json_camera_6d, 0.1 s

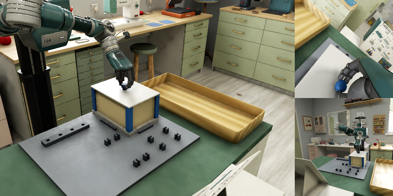R -91 -56 1106, -3 89 46, 71 35 -61, 23, tips 15 26 125, 25 64 126, 6 64 125, -10 41 56, -22 41 51. Base. Camera 650, 3 -88 -47
{"arm": {"position": [-0.091, -0.056, 1.106], "rotation": [0.706, -0.308, 0.638, 0.708, 0.348, -0.615], "gripper": 0.023, "thumb": [0.015, 0.026, 0.125], "index": [0.025, 0.064, 0.126], "middle": [0.006, 0.064, 0.125], "ring": [-0.010, 0.041, 0.056], "little": [-0.022, 0.041, 0.051]}, "base": [0.000, 0.000, 0.000]}

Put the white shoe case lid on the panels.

{"arm": {"position": [-0.091, -0.061, 1.103], "rotation": [0.706, -0.308, 0.638, 0.708, 0.348, -0.614], "gripper": 0.030, "thumb": [0.015, 0.021, 0.125], "index": [0.025, 0.069, 0.126], "middle": [0.006, 0.070, 0.125], "ring": [-0.010, 0.042, 0.057], "little": [-0.021, 0.040, 0.052]}, "base": [0.000, 0.000, 0.000]}
